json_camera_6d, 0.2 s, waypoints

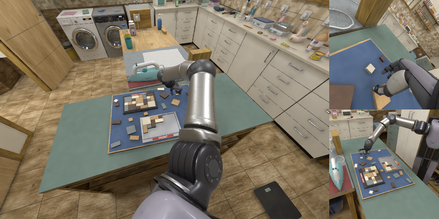R 78 -112 813, -3 57 82, 98 -16 15, 22, tips 13 15 104, 13 63 106, 5 37 62, -8 34 55. Base. Head -57 52. Camera 633, 0 -61 -79
{"arm": {"position": [0.078, -0.112, 0.813], "rotation": [-0.215, -0.807, 0.550, 0.976, -0.160, 0.147], "gripper": 0.022, "thumb": [0.013, 0.015, 0.104], "index": [0.013, 0.063, 0.106], "middle": [0.005, 0.037, 0.062], "ring": [-0.008, 0.034, 0.055]}, "base": [0.000, 0.000, 0.000], "head": [-0.990, 0.910]}

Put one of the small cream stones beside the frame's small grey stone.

{"arm": {"position": [0.095, -0.135, 0.845], "rotation": [-0.227, -0.770, 0.596, 0.974, -0.180, 0.137], "gripper": 0.022, "thumb": [0.013, 0.015, 0.105], "index": [0.013, 0.063, 0.105], "middle": [0.004, 0.037, 0.062], "ring": [-0.009, 0.034, 0.055]}, "base": [0.000, 0.000, 0.001], "head": [-0.990, 0.910]}
